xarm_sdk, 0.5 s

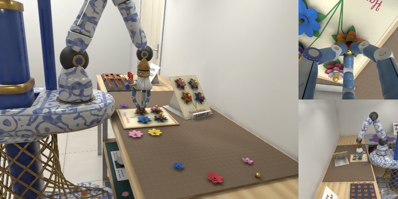R 355 -3 53, 0 0 -100, 7 100 0, 7, tips 0 -11 146, 10 6 146, -11 7 145. Base. Camera 108 -894 402, 29 90 -32, 96 -28 7
arm.set_servo_cartesian([354.6, -2.8, 52.7, 180.0, 0.0, 176.0])
arm.set_gripper_position(44)
arm.move_thumb(0.0, -10.5, 145.6)
arm.move_index(10.4, 5.6, 145.5)
arm.move_middle(-10.7, 6.7, 145.3)
base.move(0.0, 0.0, 0.0)

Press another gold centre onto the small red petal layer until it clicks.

arm.set_servo_cartesian([354.5, -2.7, 53.1, 180.0, -0.1, 176.0])
arm.set_gripper_position(77)
arm.move_thumb(0.0, -14.0, 145.3)
arm.move_index(12.1, 6.9, 146.0)
arm.move_middle(-12.3, 8.2, 145.8)
base.move(-0.1, 0.0, 0.0)
